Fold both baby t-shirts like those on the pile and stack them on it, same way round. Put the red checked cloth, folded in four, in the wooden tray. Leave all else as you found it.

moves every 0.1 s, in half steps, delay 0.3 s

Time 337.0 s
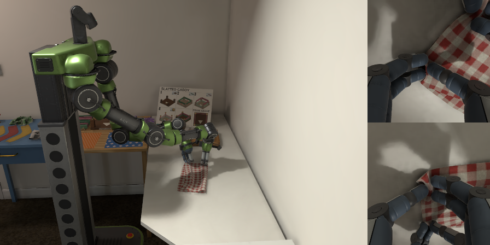C523 R528730638487599491491489401000t500494640i512509643m488508643e460658583 L506730641512599508544502410000t500503638i512494641m488491642e406690656

R497504494t500512495i500489496m500489496 L501504494t500498501i500501501m500505500
R497506492m500488495 L501506494t500496499i500503499m500507498
Rt500515492i500486494m500486494 L501506494t500492496i500508497m500510497
R497504492m500486494 L501506494t500490495i500508496m500512496
R497506492t500516491m500485493 Lt500485491i500513494m500516493
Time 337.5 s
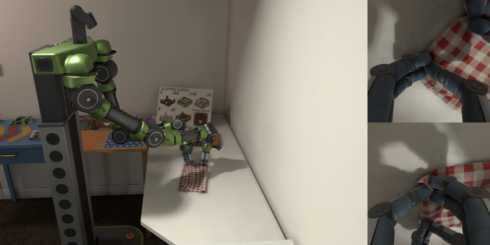C523 R528730637487599491491489401000t500495640i512507643m488507643e459659583 L506730640512599508544502410000t500503641i512495644m488491644e407690656

R497506490t500517491i500485493 L501506494t500484491m500517493
Li500512494
L499504496m500518493
Rm500485493
Lt500484491
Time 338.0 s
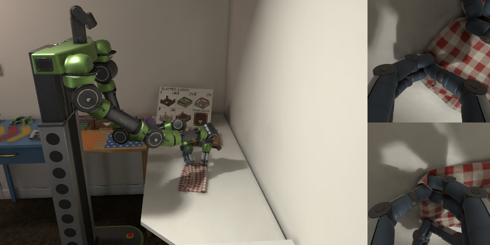C523 R528730637487599491491489401000t500495640i512506643m488506643e459659582 L507730639512599508543502410000t500502640i512498643m488491644e407690656

Lt500484490
Lt500483490i500512494
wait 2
R497498494 L499496496500500498500m500518492
R497490492 L497490494
R497482490500502502500 L499482492499502496500
R497476490502502502500 L497474492t500485492i500510495m500517493
R497472490t500513494i500489495m500489495 L497472492t500490495i500506497m500512495
R497472492502500502500t500507497i500493497m500493497 L497472492500500498500t500495499i500502500m500508498
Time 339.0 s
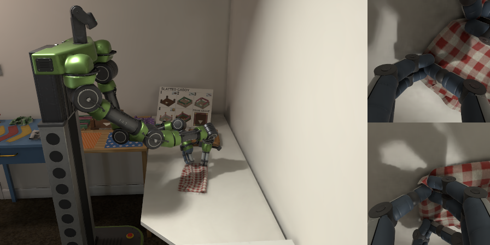C523 R527729636486599490491489401000t500495641i512506643m488505644e459660582 L507729639513599508543502410000t500502641i512499643m488491644e407690656

R497472492t500504499i500496499m500496499 L497474492500500498500t500496499
R499474492i500495499 L497476494500500498500
R499480494500500502500m500495498 L497482494t500494498i500504498
Rt500505498i500494498m500494498 L499488496500500498500m500509497
Rt500506498
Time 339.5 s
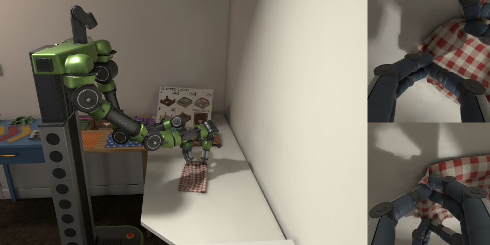C523 R527724634485599492491490401000t500495641i512507644m488506645e458662580 L507724637515599508543501410000t500503642i512497644m488492646e407690656

Li500505498
Lt500493497
Ri500493497m500493497 Lm500510496
R498502500t500506497 L498502500
R499508504 L497508505
R501514508 L497512508498498502500i500506498
R501518510502500502500 L497516510
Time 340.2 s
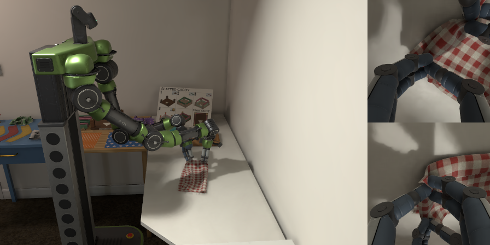C523 R527723634484598492491490401000t500495642i512506645m488506645e458661580 L507722637516598508543500410000t500503643i512497645m488492646e407690656

R504518512 L497516510
R503518510 L497516510500498502500t500492496
R501516508 L497512507500498502500t500494497i500504497m500509496
R499510504 L497506505501496504500t500500499i500499499m500504498
R500504502500500500500 L498498500501496504500t500509502i500491501m500497500
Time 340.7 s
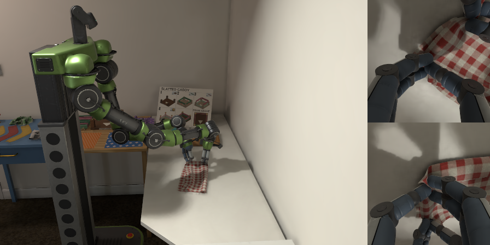C523 R528726636484598492491491401000t500495642i512506645m488506645e460659581 L507725639514599507544500410000t500503643i512497645m488492646e407690656

L498494500501496504500t500512503i500489502m500494500
R498500498500500502500 L500492498499496504500t500515503i500488502m500491500
R498500498 L500492498499494504500t500510502
L500492498499494504500t500508500i500492500m500493500
L500492498501494504500t500504500i500495500
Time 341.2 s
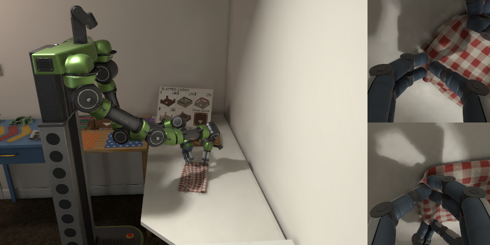C523 R529728637483598492491491401000t500495642i512506645m488506645e461657582 L506726640512599507546501411005t500511645i512489646m488489646e407690656

R498500498 L500492498501496504500t500505500i500493500m500494501
L498492498501496504500
R498500498500500502500 L498492498499494506500i500497500
L498488498499494506500m500498500
L498486498497492508500
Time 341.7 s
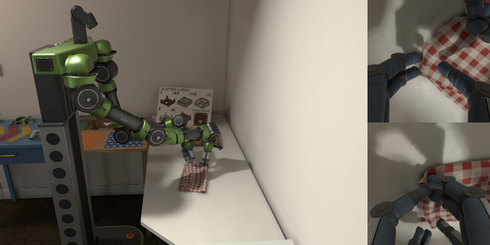C523 R528728637482598492491491401000t500495642i512506645m488506645e462656583 L506725640508599507549502413026t500522646i512479647m488480647e409690656

R498498498 L500484498497492508500
L500486498499492506500
L498490498
hold
hold
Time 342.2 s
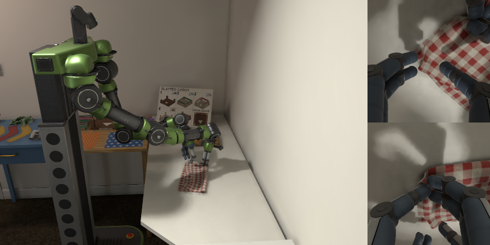C523 R529728637482598493491491401000t500495642i512506645m488506645e462656583 L506723639503600506553504415030t500524646i512477647m488477647e412689656

hold
hold
L504504497498504500500
L508508497498506502500
L512512496498510502500
L514514496498512502500
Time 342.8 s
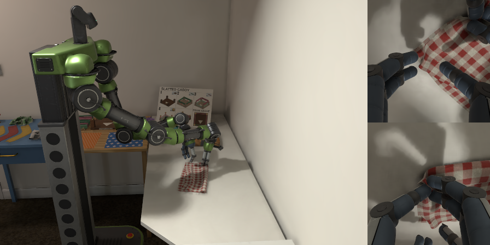C523 R528728637482598493491491401000t500495642i512506645m488506645e462656583 L506722639502600506554504416030t500524646i512477647m488477647e412689656

L514514496498512500500
L512516496500512500500
L508516497
L503516495
L500516498
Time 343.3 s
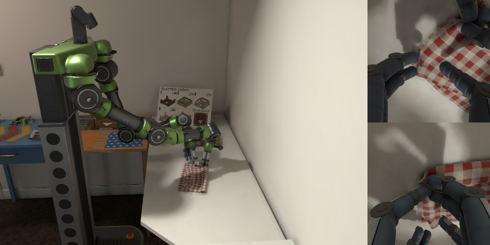C523 R529728637482598493491491401000t500495642i512506645m488506645e462656583 L509725639501600505548504412030t500524646i512477647m488477647e415688656

L498516498
hold
hold
hold
hold
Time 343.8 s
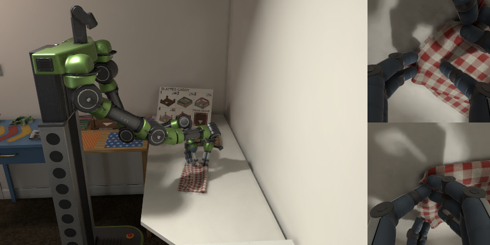C523 R528728637482598493491491401000t500495642i512506645m488506645e462656583 L510728639501600505546504411030t500524646i512477647m488477647e416688656

hold
L498502498
L500506498
L500510498
L500510500
L498510500t500501500
hold
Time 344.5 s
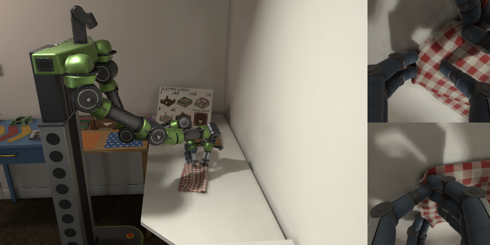C523 R528728637482598493491491401000t500495642i512506645m488506645e462656583 L510729638501600505546504411029t500523646i512477647m488477647e416688656

Lt500502501
hold
Lt500503501
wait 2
L498506500t500499500i500502499m500502499
Lt500495499i500505499m500505499
L500508498502500502500t500489496i500509497m500509497
Lt500483494i500514496m500514496
L499506496505500503500t500480491i500516494m500516494
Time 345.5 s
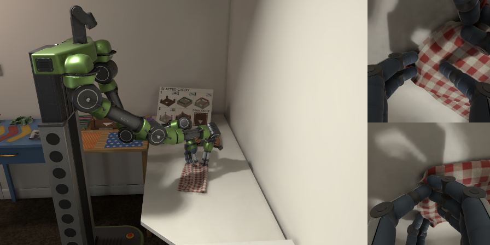C523 R528728637482598493491491401000t500495642i512506645m488506645e462655583 L510729638502600504546503411028t500523645i512478646m488477646e416688656

Lt500486494i500512496m500512496
R498498498 L499502494t500492498i500508498m500508499
L499504496t500496500i500505500m500505500
L499506496502500502500
L499508496
